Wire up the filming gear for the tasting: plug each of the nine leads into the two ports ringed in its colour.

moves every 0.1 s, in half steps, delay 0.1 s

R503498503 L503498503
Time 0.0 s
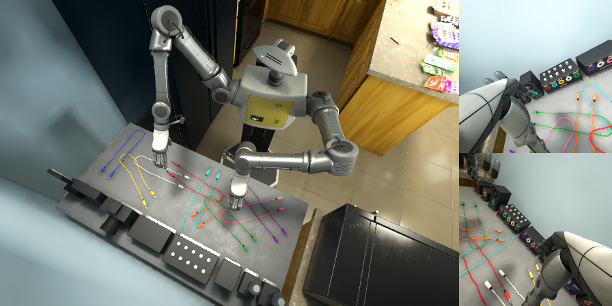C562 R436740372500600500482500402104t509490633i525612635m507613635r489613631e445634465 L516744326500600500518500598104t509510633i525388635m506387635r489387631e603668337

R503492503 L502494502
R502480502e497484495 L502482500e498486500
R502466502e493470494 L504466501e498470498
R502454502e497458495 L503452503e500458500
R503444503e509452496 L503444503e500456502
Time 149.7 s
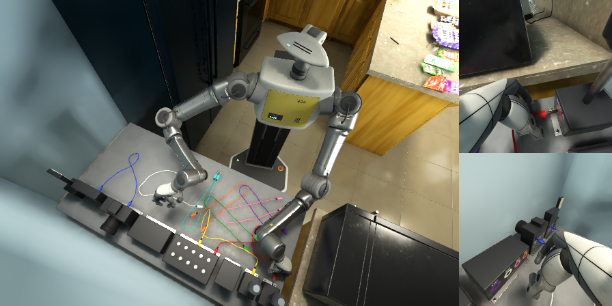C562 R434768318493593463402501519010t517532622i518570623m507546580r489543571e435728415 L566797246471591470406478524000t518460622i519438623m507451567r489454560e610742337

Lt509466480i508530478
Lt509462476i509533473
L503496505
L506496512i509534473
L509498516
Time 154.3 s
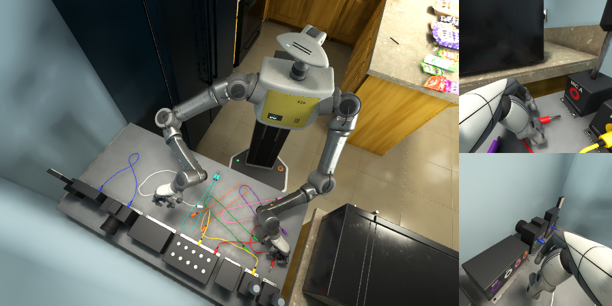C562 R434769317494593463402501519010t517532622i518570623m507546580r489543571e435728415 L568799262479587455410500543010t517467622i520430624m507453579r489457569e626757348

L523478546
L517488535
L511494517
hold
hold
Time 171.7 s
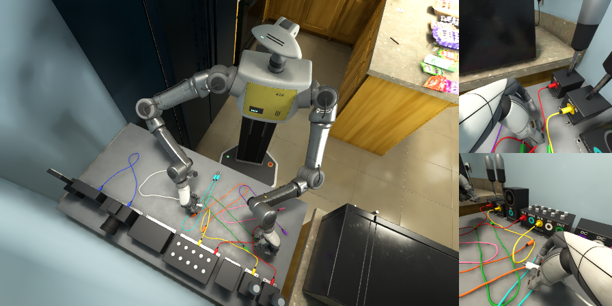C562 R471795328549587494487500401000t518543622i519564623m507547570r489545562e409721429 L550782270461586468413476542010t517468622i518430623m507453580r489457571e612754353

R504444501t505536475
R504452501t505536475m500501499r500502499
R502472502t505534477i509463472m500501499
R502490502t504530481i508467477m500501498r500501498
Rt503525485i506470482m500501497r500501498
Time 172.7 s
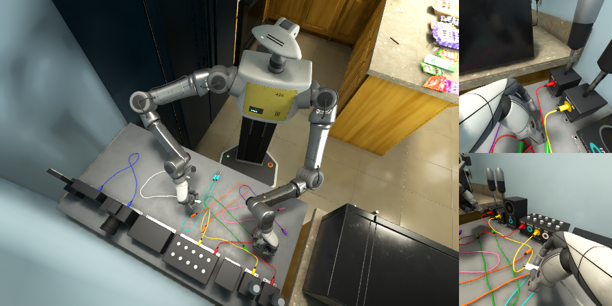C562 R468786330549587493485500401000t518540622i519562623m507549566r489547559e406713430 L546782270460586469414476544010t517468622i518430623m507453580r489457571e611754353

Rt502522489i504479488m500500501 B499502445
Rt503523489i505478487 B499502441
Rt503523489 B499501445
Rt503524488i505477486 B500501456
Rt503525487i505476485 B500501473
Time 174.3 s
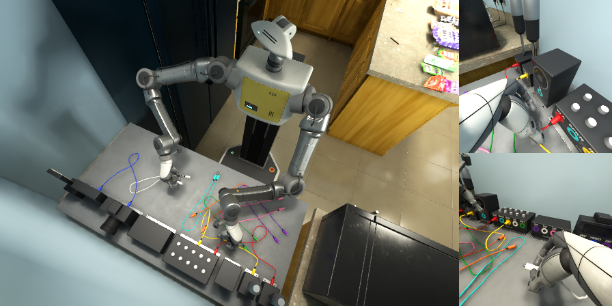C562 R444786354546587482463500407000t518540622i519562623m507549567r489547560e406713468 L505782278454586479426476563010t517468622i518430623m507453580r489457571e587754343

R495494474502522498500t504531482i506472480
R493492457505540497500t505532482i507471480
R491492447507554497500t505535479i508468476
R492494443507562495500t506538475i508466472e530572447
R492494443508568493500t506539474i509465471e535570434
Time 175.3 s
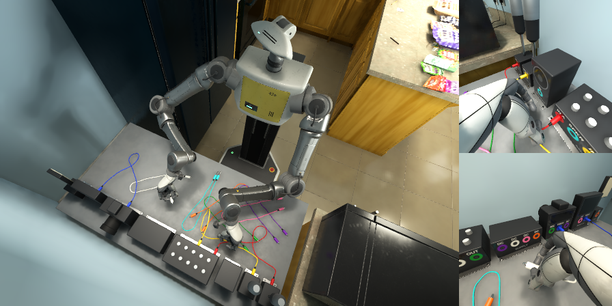C562 R438785330526585455405514472000t518543622i519564623m507549567r489547560e421741444 L505782278454586479426476563010t517468622i518430623m507453580r489457571e587754343

R495526448502568492500t505536476e575542402
R494532452500566492500t505536476e576534408
R493534457499558494500t505536475e570522417
R491530459499544496500t505536475e559508429
R488530461498526500500t505536475e541498444
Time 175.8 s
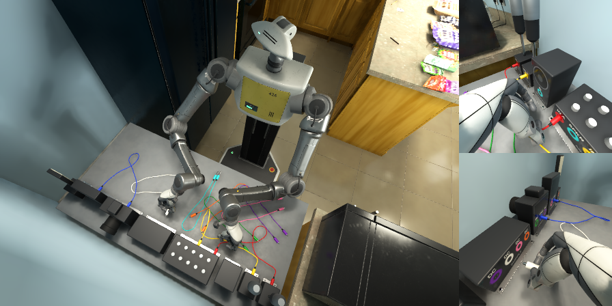C562 R433793315501584446409524535000t518543622i519565623m507549567r489547560e442751417 L505782278454586479426476563010t517468622i518430623m507453580r489457571e587754343

R489524469t505536476
R493512484500504500500t505536476
R498502498500502500500t505536475
Rt505533478i509464474
Rt504528482i507468479m500500498r500500499
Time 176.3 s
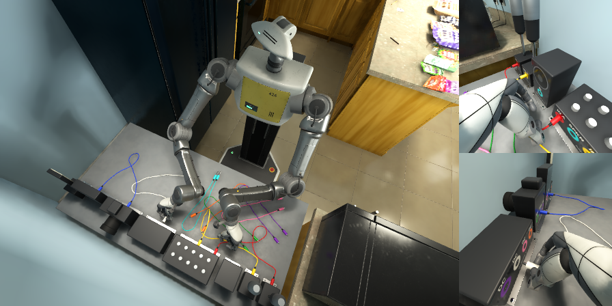C562 R431798309497584446413524542000t518543622i519565623m507549567r489547560e445751413 L505782278454586479426476563010t517468622i518430623m507453580r489457571e587754343

R502496500500498500500t503524487i506472484m500501497r500501498
R499494494504490499500t502519490i505476488m500501498
R499490487507482497500t502517491i504479490m500500501r499500500
R498492489505488497500t502518491r500500501
R497494495502496498500t502519491m500499502
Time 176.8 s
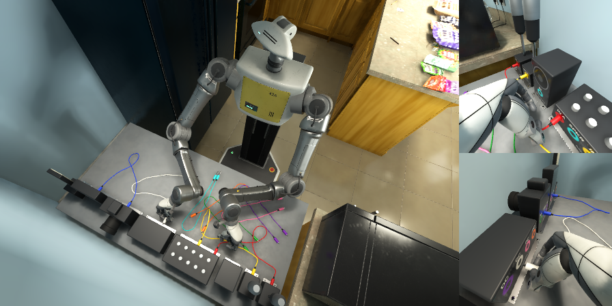C562 R431797307503586449410524536000t518540622i519563623m507550566r489547558e443749411 L505782278454586479426476563010t517468622i518430623m507453580r489457571e587754343

R499496496t503520490i504480489r500500501
R499498496t503521490i504479489
R497498493t503522489i504479488
R496496491t503523488i505478487
R498496491t504527486i506475484m500500501
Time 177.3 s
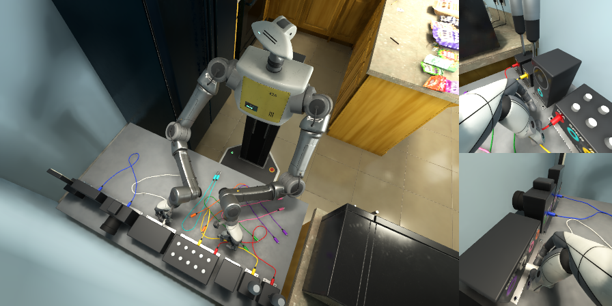C562 R430797306503586449410524535000t518540622i519562623m507549567r489547560e444748410 L505782278454586479426476563010t517468622i518430623m507453580r489457571e587754343

Rt504531483i506472481
Rt505534479i507469477
Rt506537476i509466474
Rt506539474i509465471
R502498500t506539475i509465472
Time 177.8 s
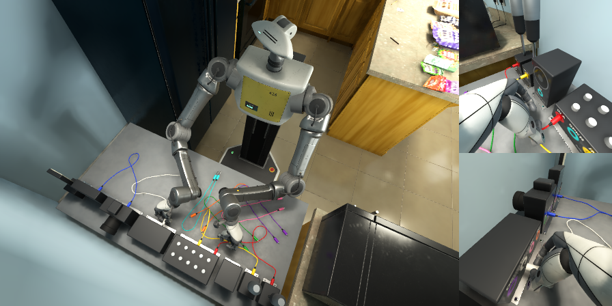C562 R430797306503586449410524535000t518540622i519562623m507549568r489547560e444748410 L505782279454586479426476563010t517468622i518430623m507453580r489457571e586754343

R505498507t506539475
R507498514t506538475
R508496518t505535477i509464473
R507496514t504530481i507467478m500500499
Rt503526485i506470482
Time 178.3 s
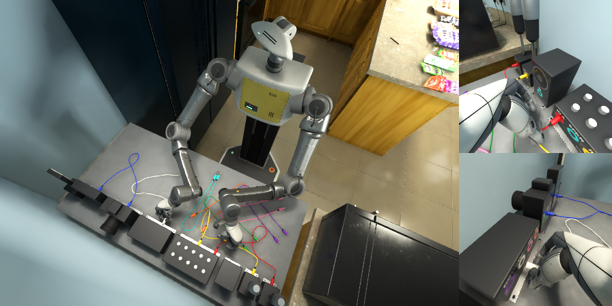C562 R431797308503586449410524535000t518543622i519564623m507549568r489547560e443749412 L505782278454586479426476563010t517468622i518430623m507453580r489457571e587754343

Rt503526484
Rt504527484
Rt504527484
R498498500507506497500t504528484m500500501
R495498495513510495500t504528484
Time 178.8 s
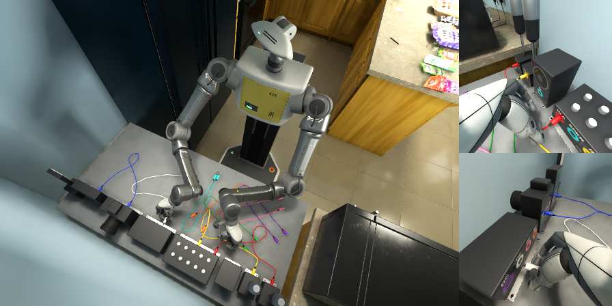C562 R431797308503586450410524536000t518541622i519563623m507549567r489547560e444749411 L505782278454586479426476563010t517468622i518430623m507453580r489457571e587754343

R496498491512508494500t504530482i506471480
R499498494t505532480i507469478
R498498498t505532480
R498496498t505532480
R497496493t505532481
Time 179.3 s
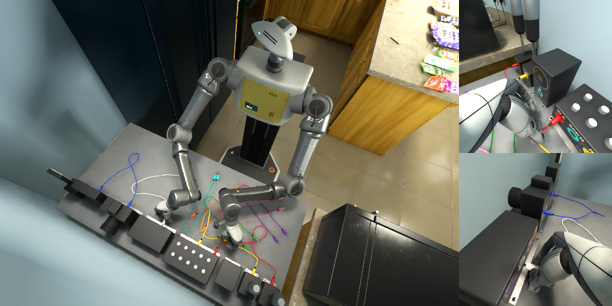C562 R430797306504589455413525542000t518541622i519563623m507549568r489547560e446747406 L505782278454586479426476563010t517468622i518430623m507453580r489457571e587754343

R496496489t505532481e502486482
Rt505534479i508468477
Rt506537476i509465473
Rt506538474i509464471
Rt506538474
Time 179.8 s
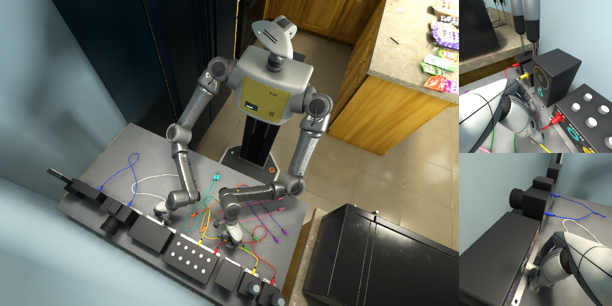C562 R429797305504589455413525542000t518542622i519563623m507549568r489547560e445745405 L505782278454586479426476563010t517468622i518430623m507453580r489457571e587754343

Rt506538474
R498500491t506537474
R493500486t506537475
R491498484t506536475
R493498486t506536475
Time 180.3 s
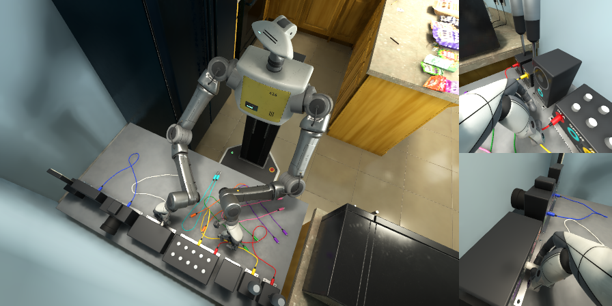C562 R429797304504589455413525542000t518542622i519564622m507549568r489547560e446745404 L506782279454586479426476563010t517468622i518430623m507453580r489457571e587754343

R493496486t505536475
Rt505536475
Rt505536475
Rt505536476
Rt505536476
R495496495t505536476
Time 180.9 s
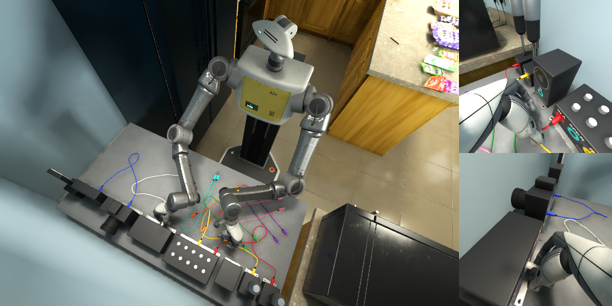C562 R429797303504589455413525542000t518543622i519564622m507549568r489547560e447744403 L506782279454586479426476563010t517468622i518430623m507453580r489457571e586754343

R498496500t505536475
R499496504t505536475
R501496506t505536475
Rt505536475
Rt505535476i509463472
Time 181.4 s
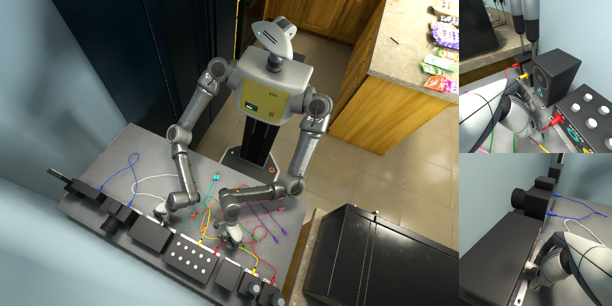C562 R429797304504589455413525542000t518543622i519564622m507549568r489547560e446745404 L505782278454586479426476563010t517468622i518430623m507453580r489457571e587754343

Rt504531480i508466477m500500499
R501498504t503526485i506470482m500501497r500501498
Rt502520490i505476488
Rt501509496i502490496m500500501r500500499
R503498503498502502500t500501500i500501500r500500501
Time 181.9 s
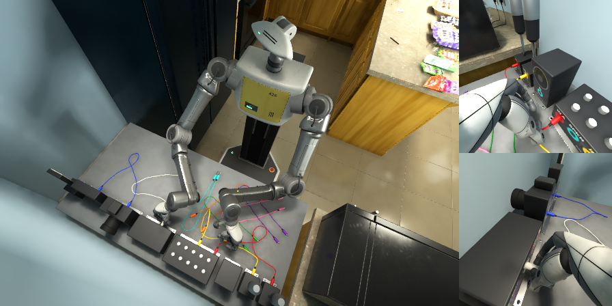C562 R429797304504589455413525542000t518541622i519563623m507550565r489547558e446745405 L505782278454586479426476563010t517468622i518430623m507453580r489457571e587754343

Rt500501500
R503498503500500500500t500500499i500501499
Rt500500499i500501499
Rt500498499i500502499
Rt499494500i499505500m500499503r500499502
R502496502t499491500i499506501m500499506r500497506
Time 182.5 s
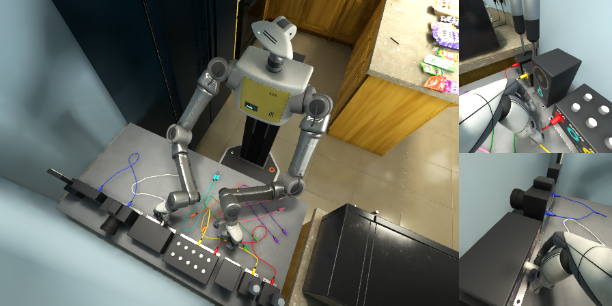C562 R429797304503589455413525542003t518539622i519567623m507549568r489548560e446746405 L505782278454586479426476563010t517468622i518430623m507453580r489457571e587754343

R507476514t499493500i499503501m500500506r501497507
R514450528t500497500m500500507r501497507
R524440550502498498500i500498500m500499506r500499506e473502529
R533444571i500498500m500499505e472508543
R536458578500500500500m500500502e481518547
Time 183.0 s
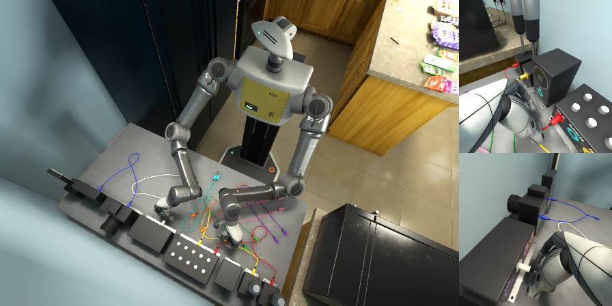C562 R432789310504589455413525542011t517532622i518571624m507548577r489543569e442746410 L505782278454586479426476563010t517468622i518430623m507453580r489457571e587754343

R533470571m500500502r500500501e491520541
R521484544e495512523
R509494516
R503500503
hold
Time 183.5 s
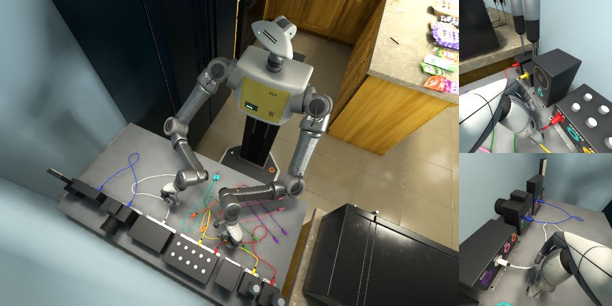C562 R438782324504589455413525542010t517532622i518570624m507547580r489544571e439750419 L505782278454586479426476563010t517468622i518430623m507453580r489457571e587754343

hold
B500500508
B500500524
B500500541
B500500553
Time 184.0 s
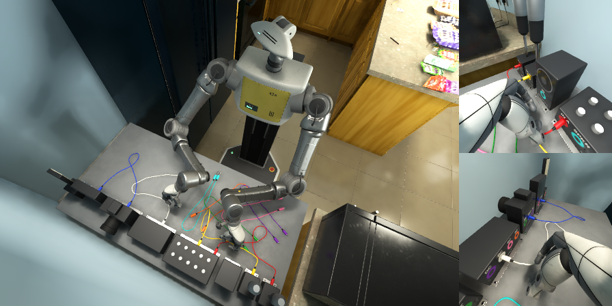C562 R442782320505589455411525539010t517532622i518570624m507547580r489544571e440750415 L511782277455586478424476561010t517468622i518430623m507453580r489457571e590754344

B500500559
B500500557
B500500548
B500500532
B500500514
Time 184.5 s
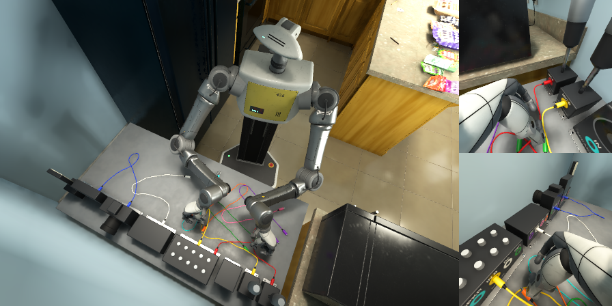C562 R474782298514589457405525519010t517532622i518570624m507547580r489544571e452750390 L550782270460586469413476543010t517468622i518430623m507453580r489457571e613754354

hold
hold
R484502535500484502500 B500500500
R466504570499468506500
R453504592494454507500e401490605
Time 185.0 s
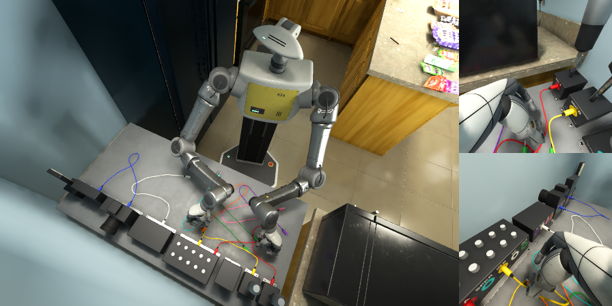C562 R473783302517589459403523510010t517532622i518570624m507547580r489544571e445751398 L552783270461586468413476542010t517468622i518430623m507453580r489457571e614754354

R447506601494444507500e388470625
R447504601494438507500e390450635
R450502597492434507500e395428641
R452500596490434506500e407408641
R452498594490434506500e421390634
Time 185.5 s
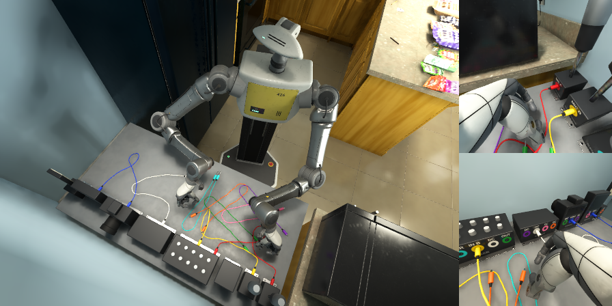C562 R461784326530589466409516462010t517532622i518570624m507547580r489544571e421741427 L552782270461586468413476542010t517468622i518430623m507453580r489457571e614754354

R452500594489432504500
R452504594489432502500
R450510595489432502500
R450520595488434499500
R453528590490442498500
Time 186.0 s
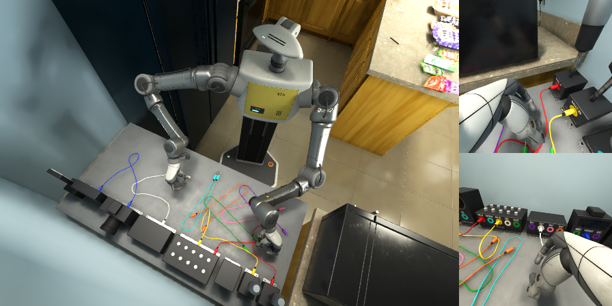C562 R448786355544588483455505411010t517532622i518570624m507547580r489544571e406704463 L552782270461586468413476542010t517468622i518430623m507453580r489457571e614754354

R459534581493452496500
R467530564493464496500
R475524550495474497500
R486514528498486500500
R496504509
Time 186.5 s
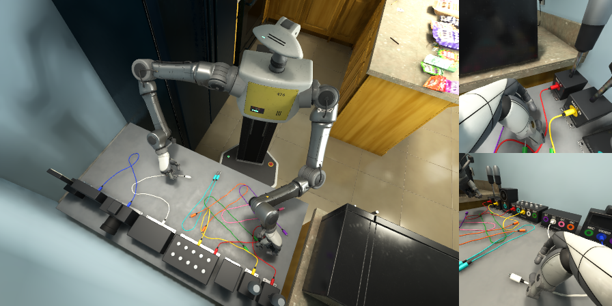C562 R439794373550586494488500401010t517532622i518570624m507547580r489544571e406698469 L552782270461586468413476542010t517468622i518430623m507453580r489457571e614754354

hold
hold
R527514498500508500500
R550532495500514500500
R553536493500514500500
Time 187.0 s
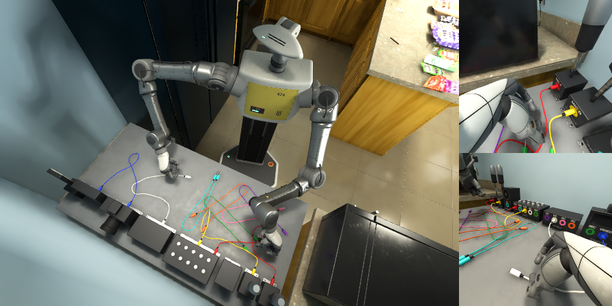C562 R442797373550586493486500401010t517532622i518570624m507547580r489544571e408704471 L552782270461586468413476542010t517468622i518430623m507453580r489457571e614754354

R542530495500512500500
R528528496
R515528499500504500500
R506522499
R503516503
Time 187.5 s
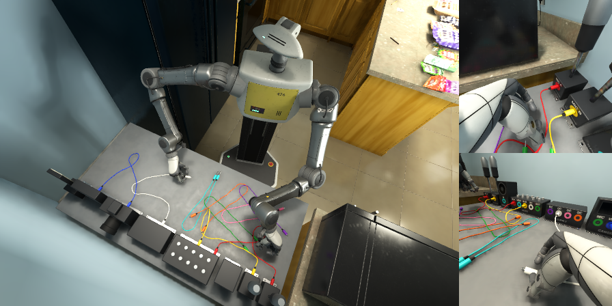C562 R450806371550586490479500402010t517532622i518570624m507547580r489544571e411717473 L552782270461586468413476542010t517468622i518430623m507453580r489457571e614754354

R503508503
R502502502
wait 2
Rt500501500i500498500
Rt501504500i501495500
hold
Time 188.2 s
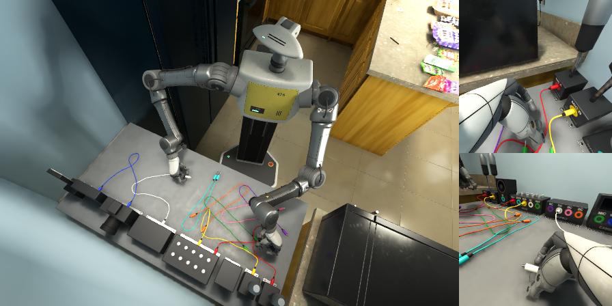C562 R450808371549586489479500402009t517533622i518569624m507547580r489544571e412718473 L552782270461586468413476542010t517468622i518430623m507453580r489457571e614754354

Rt501504500i501495500
Rt500504500i500495500
Rt501504500i500495500
Rt499500500i500499499
Rt501515494i503485491m500500498r500500499
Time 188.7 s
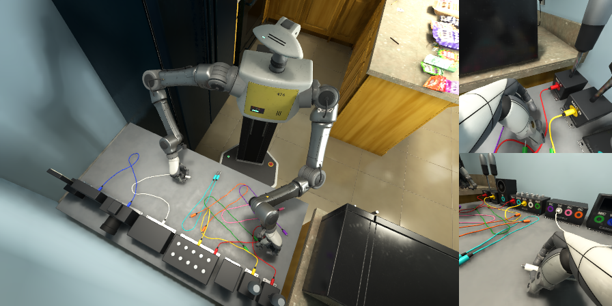C562 R450808371549586489479500402002t517537622i519563624m507547580r489544571e412718473 L552782270461586468413476542010t517468622i518430623m507453580r489457571e614754354

Rt503529485i506472480m500500496r500500497
Rt506539476i509466471
Rt505538477i508467474m500500497r500500497
Rt505539476i508466473m500500497r500500497
R502496500t505537477m500500497r500500497
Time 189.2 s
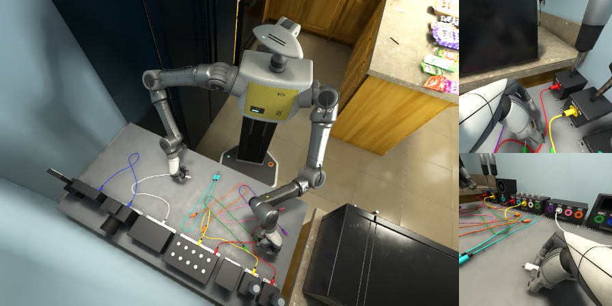C562 R450808371549586489479500402000t518540622i519562622m507547575r489544567e412718473 L552782270461586468413476542010t517468622i518430623m507453580r489457571e614754354

R502478500t505537477i509465472m500500497r500501497
R504458499t505536476m500500497r500501497
R507440489502510500500t505536476m500500497r500501497
R512428474504522499500t505536476m500500497r500501497e488468491
R519430451507538497500t505536476m500500497e491492477
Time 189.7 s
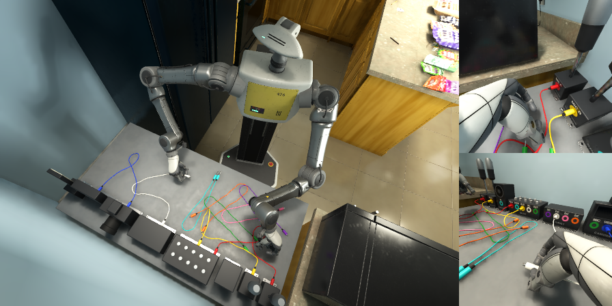C562 R451798369549586488473501404000t518541622i519563623m507547571r489545563e410712473 L552782270461586468413476542010t517468622i518430623m507453580r489457571e614754354

R526436428509552496500t505536476m500501498r500501498
R531450415510562494500t505536476m500501498r500501499
R533466409510566494500t505535476
R535480409510568492500t504535476e541620398
R537488408510568490500t504535476
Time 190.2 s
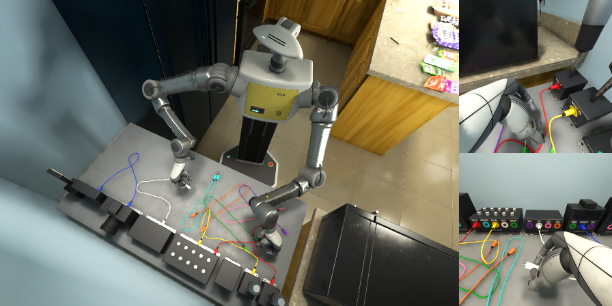C562 R457785345542585468424513436000t518542622i519564623m507548568r489546560e414731455 L552782270461586468412476542010t517468622i518430623m507453580r489457571e613754354

R536494410508568490500t504535476
R539498408507568489500t504535477
R539502408504568491500t504535477e600586363
R539508406502568490500t504535476e609566362
R540518402501568488500t504535476e615550368
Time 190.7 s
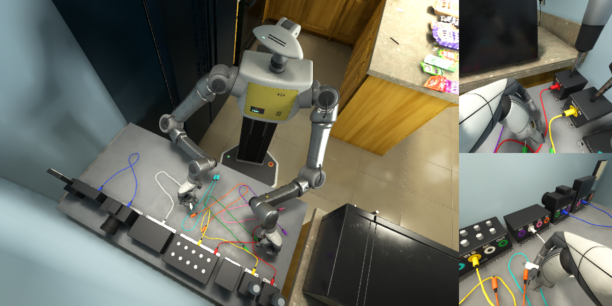C562 R465785319525583451404526495000t518542622i519564622m507548568r489546560e437756421 L552782270461586468412476542010t517468622i518430623m507453580r489457571e614754354

R541528400501566488500t504535476e620534375
R533536409500558492500t504535476
R520540418497548493500t504535476e612514418
R505540433497530495500t504535476e600514446
R496536452498514498500t504535476e566506463
